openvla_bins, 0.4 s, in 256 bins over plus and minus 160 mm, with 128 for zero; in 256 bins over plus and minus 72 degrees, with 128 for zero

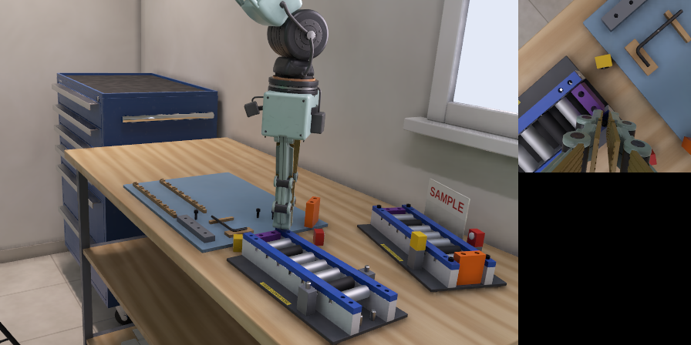R 47 83 991, -6 96 27, 26 -25 93, 8. Base. Camera 429, 6 -96 -27

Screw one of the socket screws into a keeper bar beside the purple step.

127 128 128 124 187 145 0 128 128 128
